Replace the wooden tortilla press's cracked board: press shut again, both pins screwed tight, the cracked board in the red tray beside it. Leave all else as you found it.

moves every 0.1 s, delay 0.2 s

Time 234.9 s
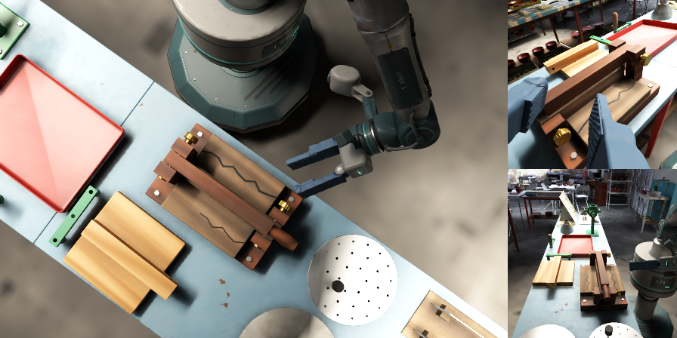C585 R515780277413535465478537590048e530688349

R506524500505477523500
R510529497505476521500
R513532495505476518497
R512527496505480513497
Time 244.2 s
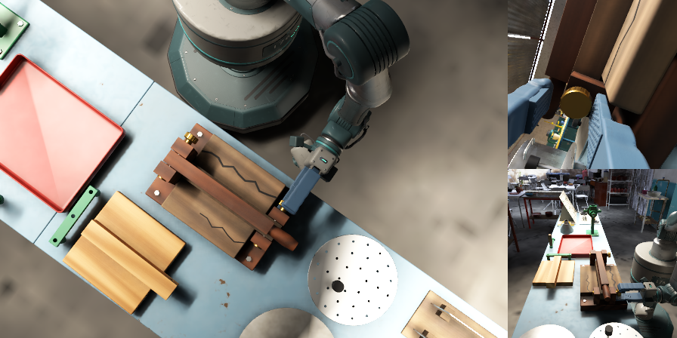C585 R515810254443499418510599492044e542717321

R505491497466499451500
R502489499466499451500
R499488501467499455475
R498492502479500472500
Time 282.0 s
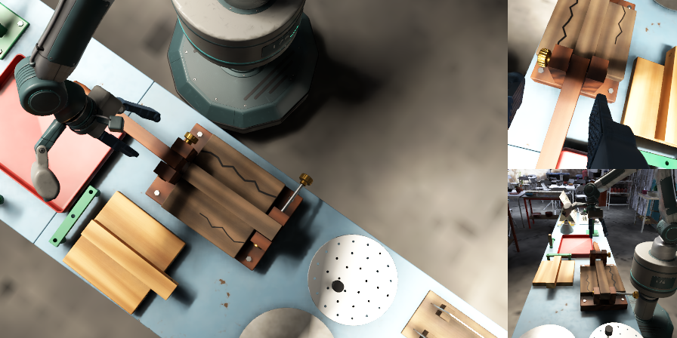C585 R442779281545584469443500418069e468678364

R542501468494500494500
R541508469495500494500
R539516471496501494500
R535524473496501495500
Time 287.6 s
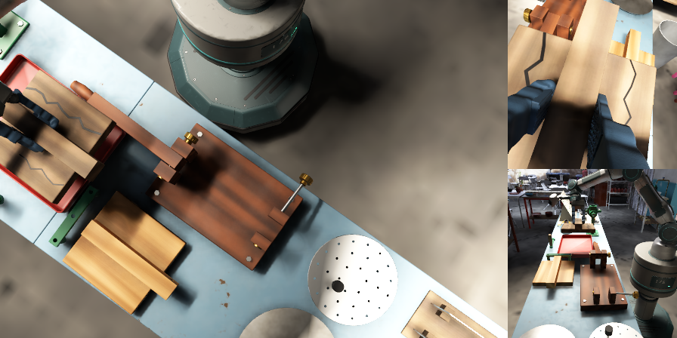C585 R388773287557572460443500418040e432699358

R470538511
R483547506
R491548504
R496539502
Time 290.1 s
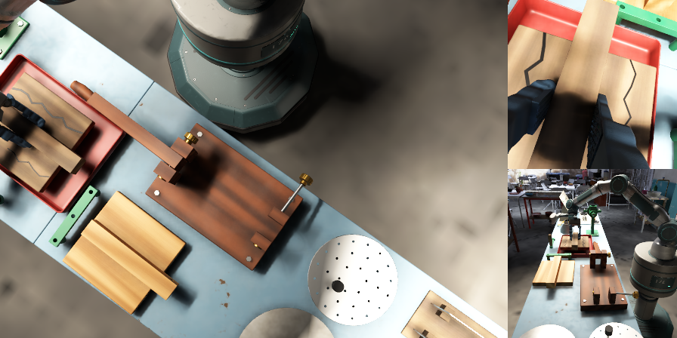C585 R372812293546582466442499418040e418714354

R501503500
R501499501
hold
hold
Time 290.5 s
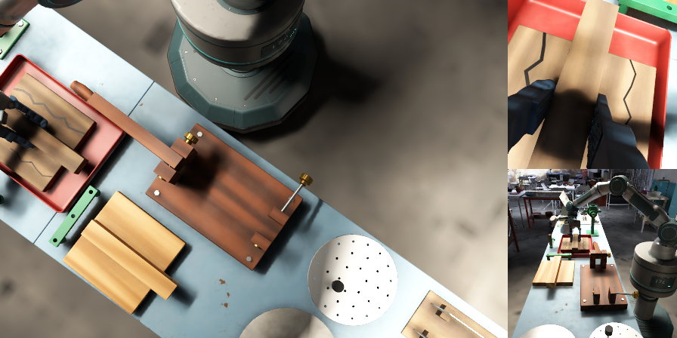C585 R372815293546583468442501418040e418716353

hold
R501499500499500501518
hold
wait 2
R500493499
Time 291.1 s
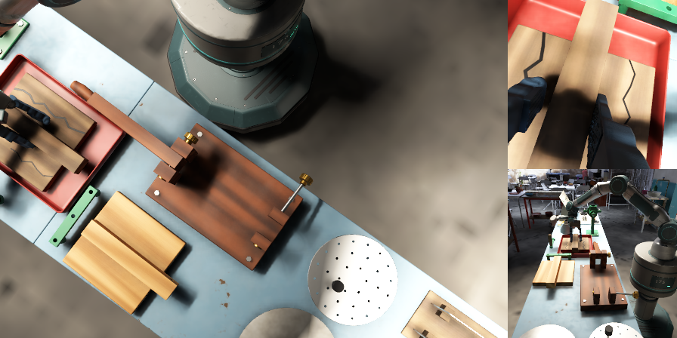C585 R372815293545583467442500418058e418715353

R499481496
R503471489500500500504
R512466480
R521468471499500499509
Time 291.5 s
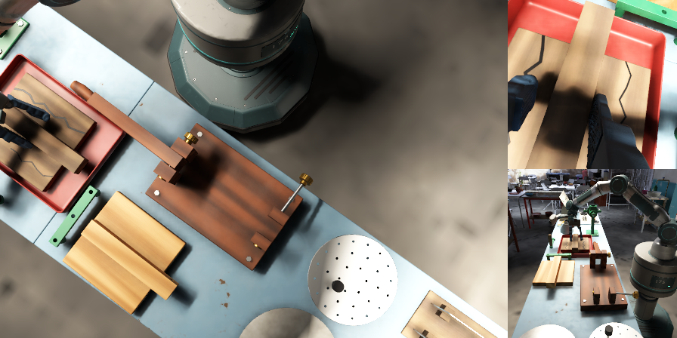C585 R372811292545583467442499418058e419714353

R527474463499501498500
R530481459499501498503
R531485456498500498500
R532488456498500498500
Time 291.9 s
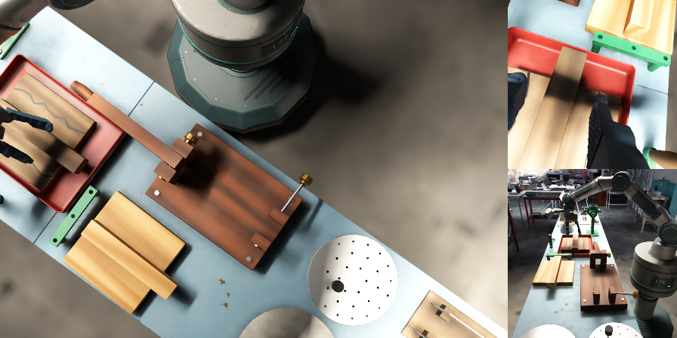C585 R379799281546582467442500419067e425710349

R532492456498501498500
R532496456
R531501456498500498500
R531506456498500498500
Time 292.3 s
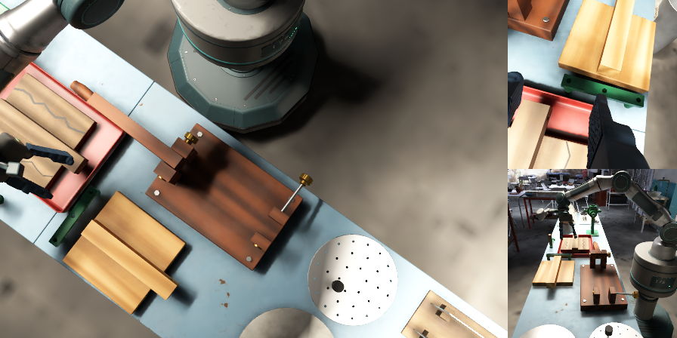C585 R394794259548580465441500419070e432710339

R530509457498501498500
R530512458498501498500
R529515460498501498500
R525515465
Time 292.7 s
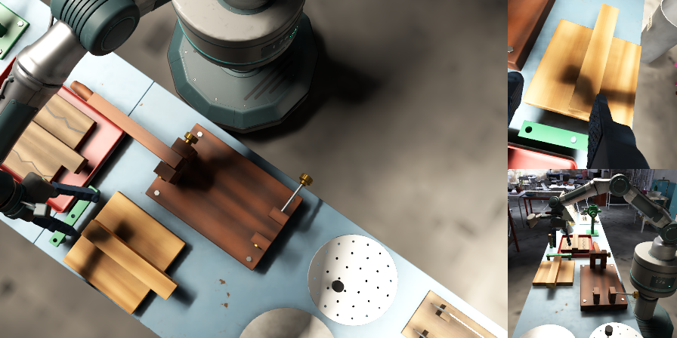C585 R408797240550578464441501419070e436715329

R518511474498500499500
R511505485
R504502495
hold
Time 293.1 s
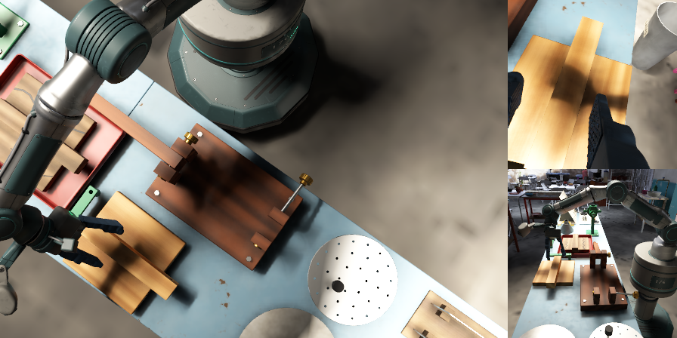C585 R417804226552577462441501420070e439721322

hold
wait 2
R500498502
R499498503
hold
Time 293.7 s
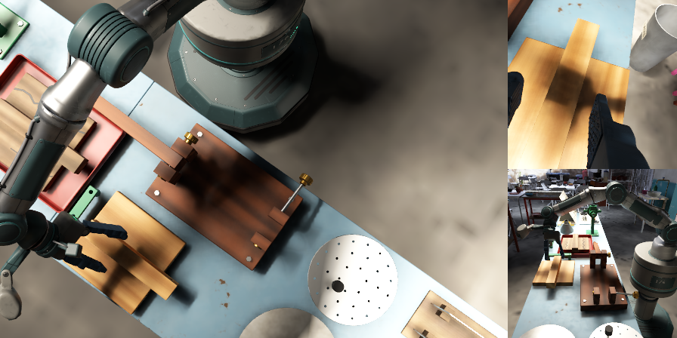C585 R418804225552577462441500420070e439721322

hold
hold
R506508500500501500496
R511518499500501500490
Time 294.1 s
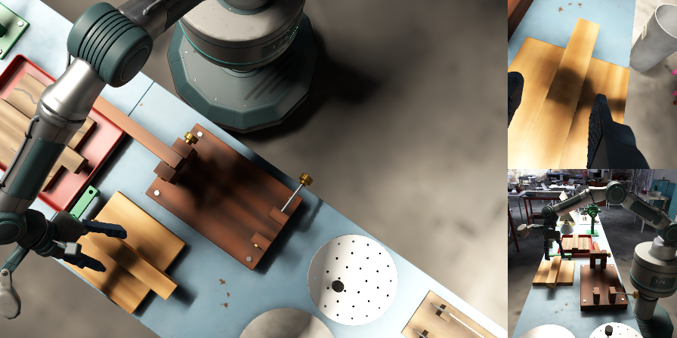C585 R417804226552577462440500420070e439721322

R513522499
R511520500500501500493
R509516503
R508511505
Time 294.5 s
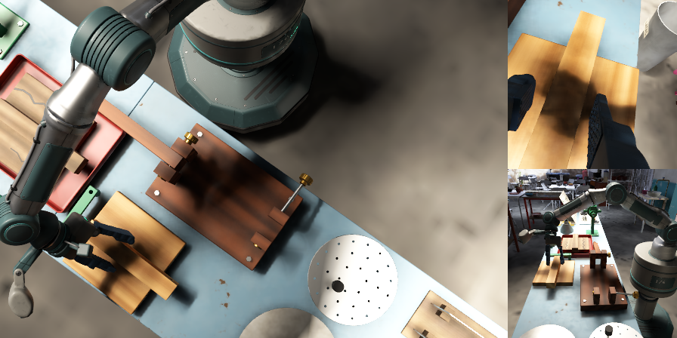C585 R422812225551577461439500420053e440722320

R505505504
hold
hold
R501499502500500500467
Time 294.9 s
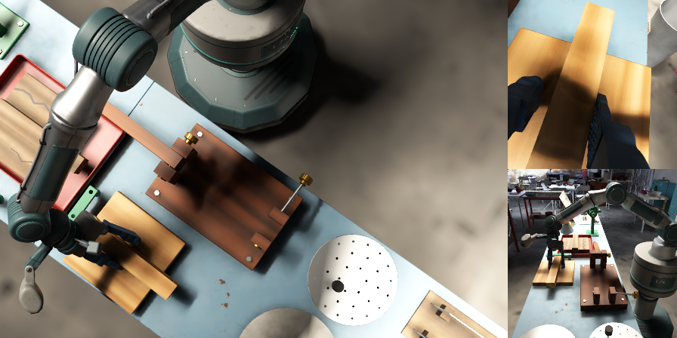C585 R424816226551577461439500421053e441722320

hold
hold
hold
hold
hold
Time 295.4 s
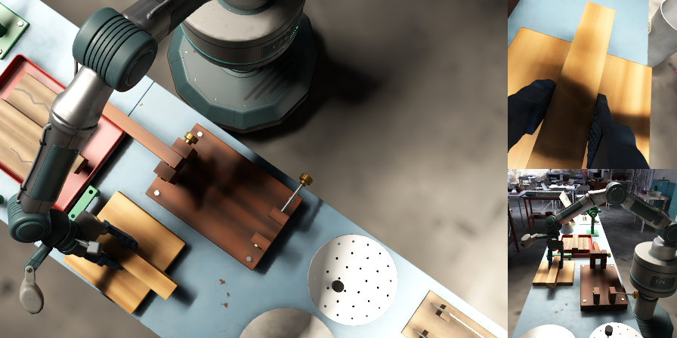C585 R424816226551577461440500420040e441722320

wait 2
R501486501
R502472502499500500500
R506455505
R511447510
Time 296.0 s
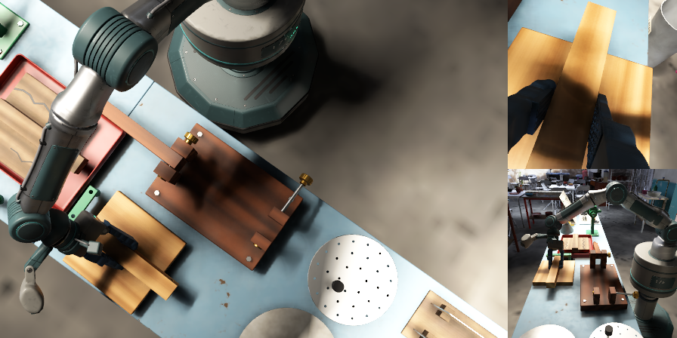C585 R425812226551577461439500421040e442719321

R518445511
R523448513501499499500
R525451514
R525452515500499499500
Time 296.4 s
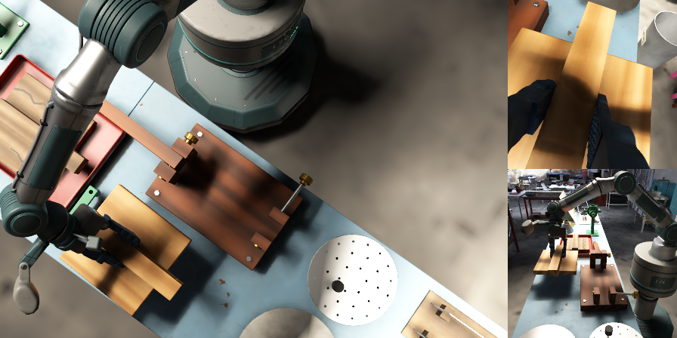C585 R432791230551577461439500420040e449705329

R529454517
R533460519
R539472522
R544483524501498499500
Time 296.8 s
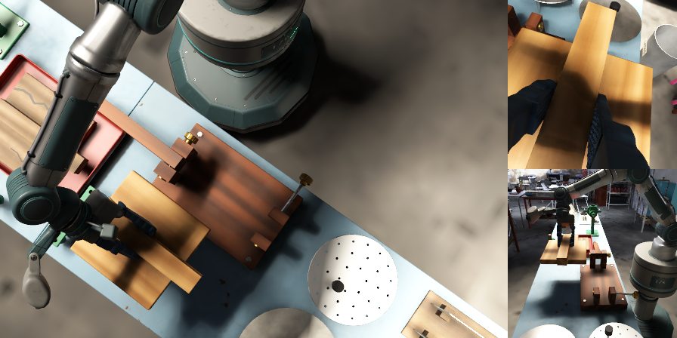C585 R442775235551577461440499420040e457695336

R546493525
R546500525
R546506525500498499500
R545510525
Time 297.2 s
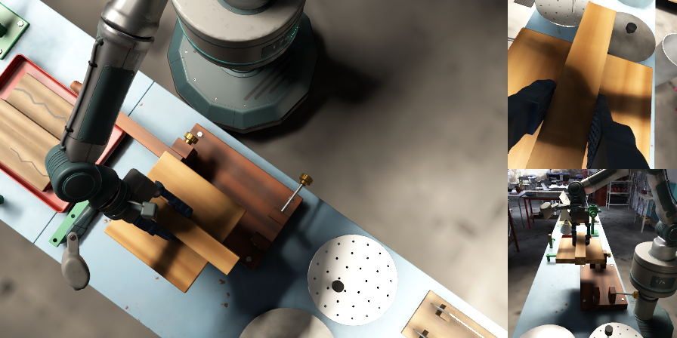C585 R464771246551577461440499420040e471683349

R539515523
R530519521
R514525515
R501528509
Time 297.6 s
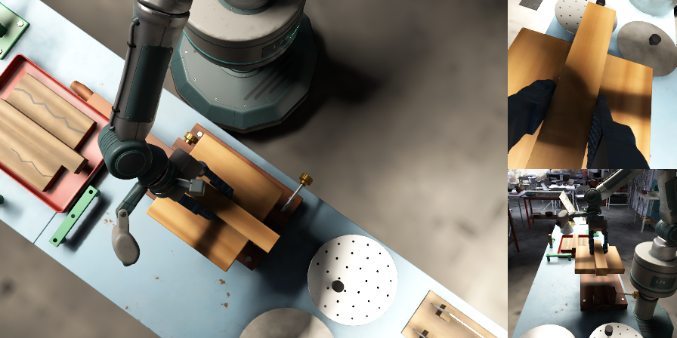C585 R481778255552576462442499419040e478679355

R495526505
R496520504501499500500
R498516504
R499513503
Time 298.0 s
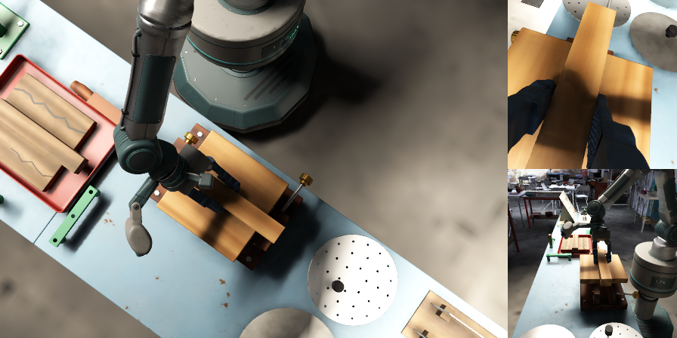C585 R481791257552577463442500418040e476681351

R499507502
hold
hold
hold
